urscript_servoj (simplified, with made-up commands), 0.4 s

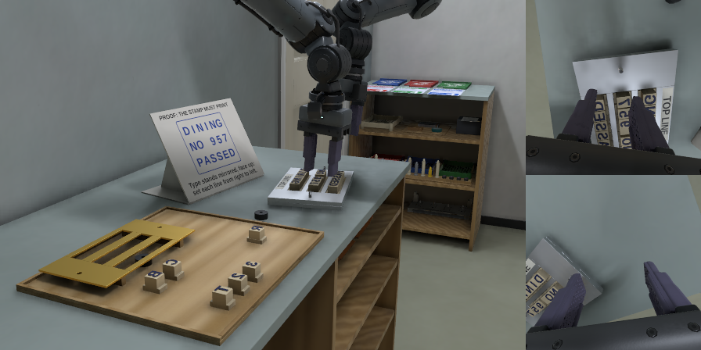R joints 35 51 -73 121 -70 -39 -15, 290 -178 98, 5 14 -99, -36 -92 -15, 74. L joints 68 21 -119 116 -64 -38 87, 251 89 76, 6 -1 -100, 99 -10 6, 41. Torso joints 578. Base. Camera -116 1145 382, 41 -87 -28, -91 -42 -1
right: servoj([0.6191, 0.8959, -1.2701, 2.1069, -1.2246, -0.6868, -0.2661])
right: rq_move(54)
left: servoj([1.1882, 0.3677, -2.0737, 2.0318, -1.1253, -0.6609, 1.5166])
left: rq_move(143)
set_torso([0.578])
set_base([0.000, 0.000, 0.0000])

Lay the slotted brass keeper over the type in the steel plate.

right: servoj([0.6524, 0.6565, -1.2860, 1.9135, -1.1130, -0.6201, -0.5804])
left: servoj([1.3121, 0.5607, -2.2360, 2.0931, -0.7443, -0.6846, 0.6272])
left: rq_move(53)
